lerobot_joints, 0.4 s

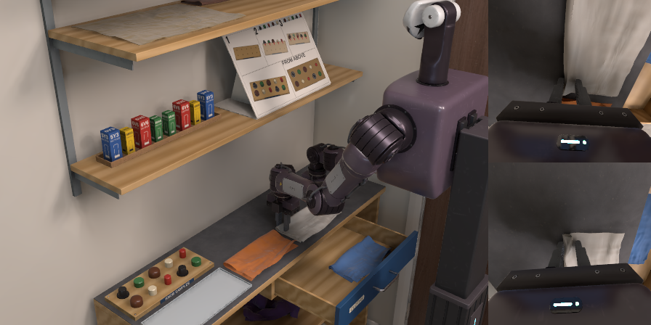R joints 16 -2 -4 67 13 -84 79, 532 -202 834, 0 0 -100, -100 -3 0, 22. L joints 31 -7 -27 48 -33 -76 -30, 529 2 835, 0 0 -100, -100 -3 0, 22. Torso joints 885. Base. Camera -543 1366 1966, 60 -66 -45, -74 -67 -1
{"right_j1.pos": 16.5, "right_j2.pos": -2.4, "right_j3.pos": -3.8, "right_j4.pos": 67.2, "right_j5.pos": 13.3, "right_j6.pos": -83.6, "right_j7.pos": 79.1, "right_grip.pos": 20, "left_j1.pos": 30.6, "left_j2.pos": -7.2, "left_j3.pos": -26.7, "left_j4.pos": 47.9, "left_j5.pos": -32.8, "left_j6.pos": -76.0, "left_j7.pos": -29.9, "left_grip.pos": 20, "t1.pos": 885.2, "forward.pos": 0.0, "left.pos": 0.0, "turn_left.pos": 0.0}

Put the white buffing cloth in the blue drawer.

{"right_j1.pos": 15.6, "right_j2.pos": -2.5, "right_j3.pos": -3.5, "right_j4.pos": 68.2, "right_j5.pos": 13.3, "right_j6.pos": -83.5, "right_j7.pos": 78.9, "right_grip.pos": 11, "left_j1.pos": 29.7, "left_j2.pos": -7.0, "left_j3.pos": -26.8, "left_j4.pos": 49.0, "left_j5.pos": -33.0, "left_j6.pos": -76.3, "left_j7.pos": -29.5, "left_grip.pos": 11, "t1.pos": 884.9, "forward.pos": -0.1, "left.pos": 0.2, "turn_left.pos": 0.0}
